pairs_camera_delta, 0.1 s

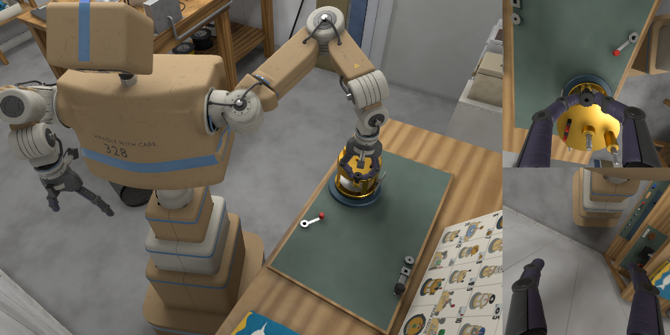R -422 105 921, 8 67 74, 98 6 -16, 126, tips 0 -74 146, 0 74 147. L 310 22 1071, 8 67 74, -96 -15 25, 19, tips 0 18 145, 0 -17 146. Base. Camera 999, -8 -67 -74

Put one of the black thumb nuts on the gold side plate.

R: position x=+0 y=+0 z=+0 | L: position x=+0 y=+0 z=+0 rotation rx=+0.1 ry=+0.3 rz=+0.4 grip=-15 thumb thumb_x=+0 thumb_y=-14 thumb_z=-6 index index_x=+0 index_y=+22 index_z=-8
